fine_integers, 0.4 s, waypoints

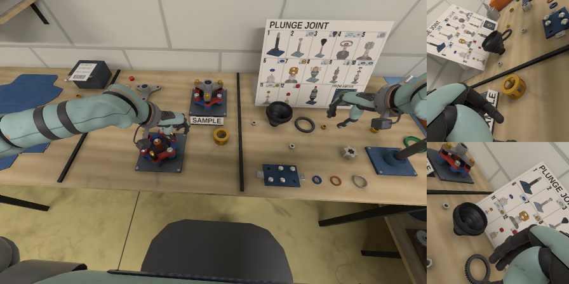R 459 -322 164, 0 0 -100, 94 34 0, 25, tips 13 21 105, 18 58 106, 4 58 105. L 422 129 104, 0 -2 -100, -62 79 -2, 16, tips 13 -19 104, 13 -59 105, 5 -37 59. Base. Camera 137 5 543, 52 4 -86, 6 -100 -1
45923,-32168,16356,18063,25696,-24,2476,1260,2060,10477,1762,5799,10570,393,5795,10516,42172,12876,10415,10200,-29602,327,1618,1323,-1924,10422,1274,-5912,10517,538,-3692,5947,0,0,0

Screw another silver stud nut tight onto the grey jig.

45994,-32191,16310,18067,25707,-13,2553,1275,2045,10507,1771,5820,10586,396,5801,10513,46165,3598,9290,16296,-26562,1236,1571,1304,-1918,10416,1296,-5823,10580,540,-3682,6258,5,7,1
